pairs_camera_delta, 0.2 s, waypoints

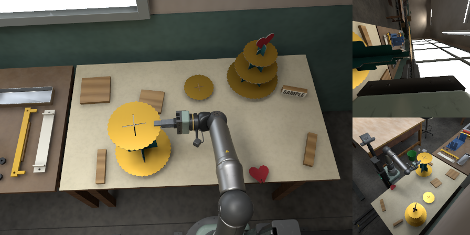R -71 25 1118, -100 5 1, -3 -44 -90, 2. Base. Camera 1314, -3 -44 -90

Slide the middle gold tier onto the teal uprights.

position x=+0 y=+2 z=+5 grip=-1 | base forward=+0 left=+0 turn_left=+0.0
